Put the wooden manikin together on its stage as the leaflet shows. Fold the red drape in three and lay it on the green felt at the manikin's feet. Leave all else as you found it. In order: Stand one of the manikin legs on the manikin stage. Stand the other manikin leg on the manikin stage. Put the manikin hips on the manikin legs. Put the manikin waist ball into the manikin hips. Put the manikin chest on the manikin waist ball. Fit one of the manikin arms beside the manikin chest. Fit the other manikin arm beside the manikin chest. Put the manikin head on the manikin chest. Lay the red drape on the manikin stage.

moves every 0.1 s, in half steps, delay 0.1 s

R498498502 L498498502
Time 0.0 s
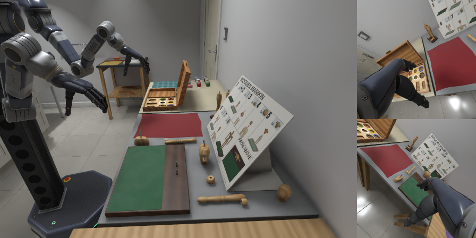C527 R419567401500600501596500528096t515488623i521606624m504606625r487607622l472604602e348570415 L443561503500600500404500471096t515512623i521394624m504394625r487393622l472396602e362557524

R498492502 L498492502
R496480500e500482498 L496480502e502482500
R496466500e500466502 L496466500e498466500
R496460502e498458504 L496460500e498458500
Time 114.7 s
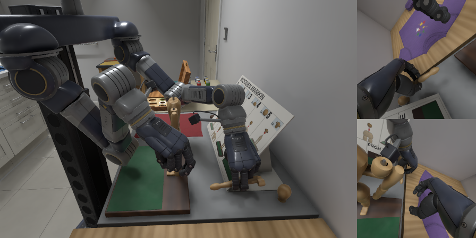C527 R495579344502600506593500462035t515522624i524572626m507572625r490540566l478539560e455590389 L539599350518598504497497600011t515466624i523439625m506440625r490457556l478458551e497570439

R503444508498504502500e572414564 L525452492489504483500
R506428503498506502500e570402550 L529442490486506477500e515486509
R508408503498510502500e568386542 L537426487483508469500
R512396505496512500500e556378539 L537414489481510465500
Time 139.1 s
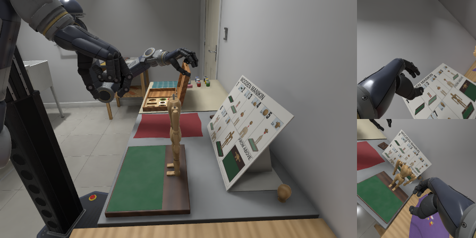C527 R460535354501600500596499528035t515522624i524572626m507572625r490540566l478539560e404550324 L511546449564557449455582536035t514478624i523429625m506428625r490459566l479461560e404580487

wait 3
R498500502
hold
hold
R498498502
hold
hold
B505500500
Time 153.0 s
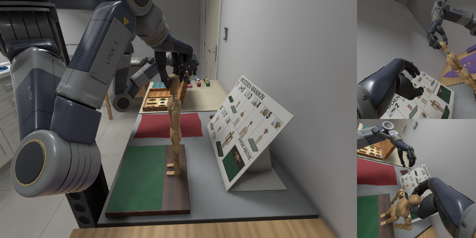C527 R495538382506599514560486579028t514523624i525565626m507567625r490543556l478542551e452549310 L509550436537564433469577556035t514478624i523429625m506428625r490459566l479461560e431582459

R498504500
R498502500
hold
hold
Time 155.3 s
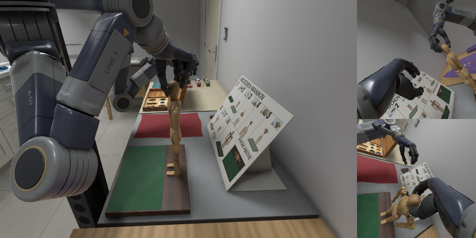C527 R496542382506599512559487579046t514515625i525576626m507576626r490541557l478541552e450552311 L509550436537564433469577556035t514478624i523429625m506428625r490459566l479461560e431582459

Rr500499504l501499505
Rr500500503l500500503
Rr500500502l500500503
Rr500500502l500500502
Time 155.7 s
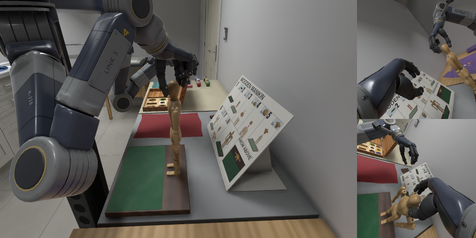C527 R495542382506599512559487579053t515513625i524581626m507581626r490540562l478540557e450552311 L509550436537564433470577556035t514478624i523429625m506428625r490459566l479461560e431582459

R496494500i500499500r500500502
R496482500r500500502e507482489
R496466498r500500502l501500501
R496450494r500500502
R496450494l501499501
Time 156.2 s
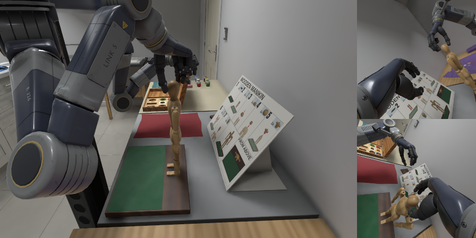C527 R495537381507599512559487579052t515513625i524580626m507581626r490540565l478540559e454546309 L509550436537564433470577556035t514478624i523429625m506428625r490459566l479461560e430582459

R496462496
R496478498
R496490500
hold
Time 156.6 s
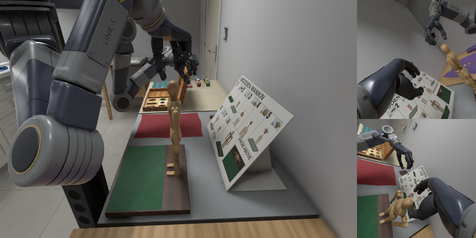C527 R495530380507599512559487579052t515513625i524580626m507581626r490540566l479539560e457541307 L509550436537564433469577556035t514478624i523429625m506428625r490459566l479461560e430582459

hold
hold
hold
B497500500
B490501500
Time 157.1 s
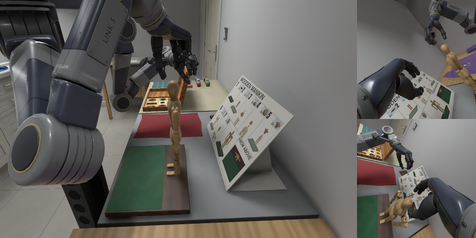C527 R494530380506599512559487579052t515513625i524580626m507581626r490540566l479539560e456541307 L509550436537564433469577556035t514478624i523429625m506428625r490459566l479461560e430582459

B479502500
B467503500
R488496505 B457503499
B449504499
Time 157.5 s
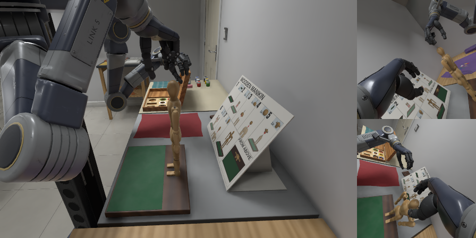C527 R482530384506599512559487579052t515513625i524580626m507581626r490540566l479539560e444541311 L496550439536564433469577557035t514478624i523429625m506428625r490459566l479461560e417582462

B443505499
B438506499
B436506499
B435505500
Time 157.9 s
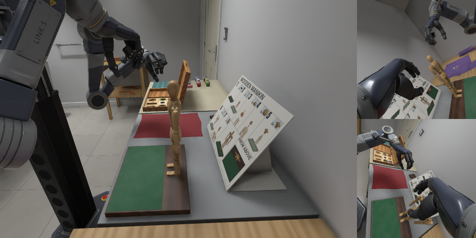C527 R456530391506599512560487579052t515513625i524580626m507581626r490540566l479539560e418541319 L470550447536564432470577557035t514478624i523429625m506428625r490459566l479461560e392582470

B436505500
B439505499
B445505499
B453504499
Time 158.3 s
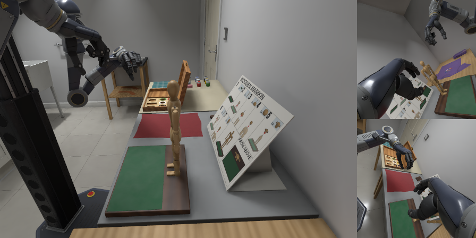C527 R429530399507599512560487579052t515513625i524580626m507581626r490540566l479539560e392541326 L444550454536564432470577557035t514478624i523429625m506428625r490459566l479461560e366582478

B461503499
B471502500
B482502500
B493501500
